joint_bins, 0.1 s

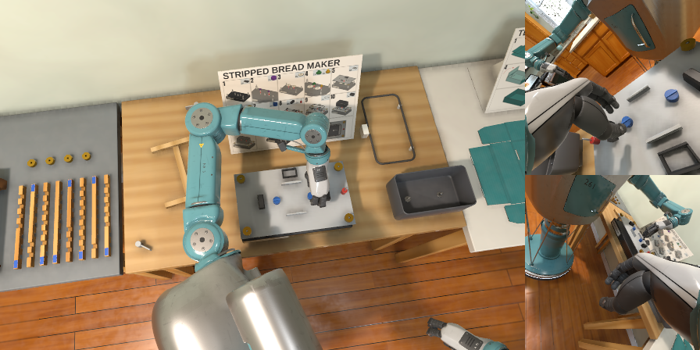R joints 101 52 -80 86 124 -89 -73, 502 -237 141, 0 0 -100, -33 95 0, 26, tips 15 26 124, 24 68 126, 7 67 125. L joints 105 68 -85 110 127 -80 -63, 419 250 142, 0 0 -100, 24 97 0, 32, tips 15 -23 124, 24 -70 126, 6 -71 126. Torso joints 213. Base. Camera 149 57 1195, 15 28 -95, 87 -49 0

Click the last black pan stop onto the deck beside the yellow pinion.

128 128 128 128 128 128 128 70 128 128 128 128 128 128 128 128 128 127 128 127 128 127 129 127 86 128 128 128 128 128 128 128 128 128 128 128 128 128
